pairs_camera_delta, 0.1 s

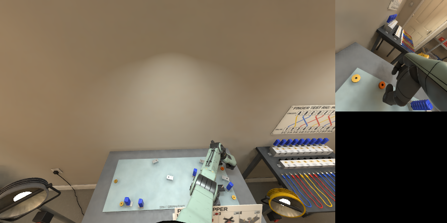R 442 419 938, 0 80 60, 100 5 -6, 21, tips 22 29 128, 23 84 130, 8 53 90, -13 48 80. Base. Camera 967, 0 -80 -60

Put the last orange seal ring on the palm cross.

position x=+0 y=+18 z=+13 grip=+1 thumb thumb_x=+0 thumb_y=+0 thumb_z=+0 index index_x=+0 index_y=+0 index_z=+0 middle middle_x=+0 middle_y=+0 middle_z=+0 ring ring_x=+0 ring_y=+0 ring_z=+0 | base forward=+0 left=+0 turn_left=+0.0
